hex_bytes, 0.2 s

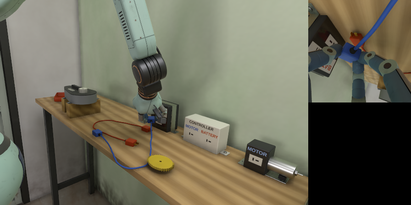R -17 258 721, -3 77 63, -100 1 -5, 14, tips 0 -36 146, 5 0 148, -5 0 148. Base. Camera 335, 1 26 96, 100 -5 0

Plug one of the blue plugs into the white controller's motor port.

8AE70176F91D81B964C2C800800800800800800800800800800800800
